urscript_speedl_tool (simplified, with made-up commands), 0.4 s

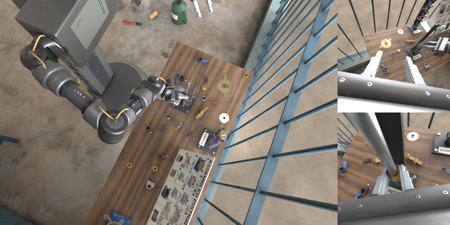R 85 1113 391, 76 64 4, 5 0 -100, 24. L 160 882 699, 38 64 -66, -87 0 -50, 49. Base. Camera 2016, 0 97 25, 100 0 0

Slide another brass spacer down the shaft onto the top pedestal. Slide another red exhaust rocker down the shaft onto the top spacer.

right: speedl(in_tool([-0.005, -0.002, 0.007, 0.01, 0.01, 0.00]), a=5)
right: rq_move(214)
left: speedl(in_tool([0.000, 0.000, 0.000, 0.00, 0.00, 0.00]), a=5)
left: rq_move(141)
set_base([0.000, 0.000, 0.000])
